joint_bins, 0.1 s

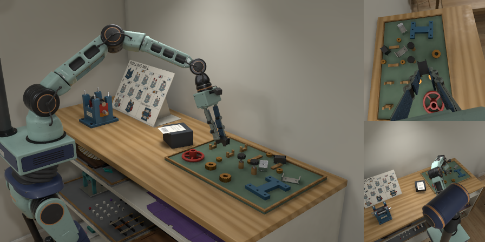R joints 2 53 -42 73 19 49 42, 600 -360 161, 7 -38 -92, -98 -20 1, 29. Torso joints 420. Base. Camera -518 -1501 830, 59 72 -36, 77 -63 -1

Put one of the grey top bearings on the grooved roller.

117 118 129 144 125 122 126 34 128 128 128 128
